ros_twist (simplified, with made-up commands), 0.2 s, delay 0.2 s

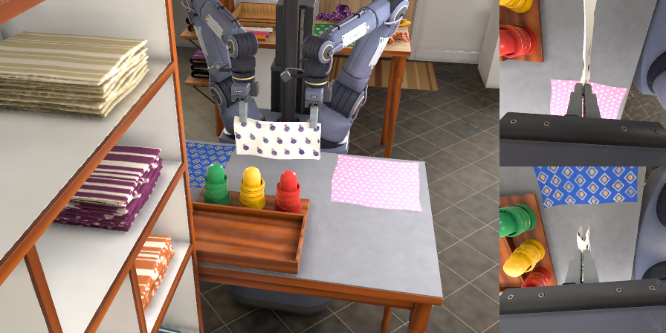R 346 -85 193, 5 0 -100, -100 -1 -5, 2. L 345 126 193, 5 0 -100, -100 0 -5, 2. Base. Camera 1716 233 940, -82 -18 -55, -20 98 -2

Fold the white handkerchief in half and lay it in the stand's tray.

right_twist: {linear: {x: 0.024, y: -0.009, z: 0.103}, angular: {x: -0.01, y: -0.11, z: 0.00}}
right_gripper: {position: 0.000}
left_twist: {linear: {x: 0.024, y: -0.009, z: 0.101}, angular: {x: 0.03, y: -0.13, z: 0.00}}
left_gripper: {position: 0.000}
cmd_vel: {linear: {x: 0.000, y: 0.000}, angular: {z: 0.00}}
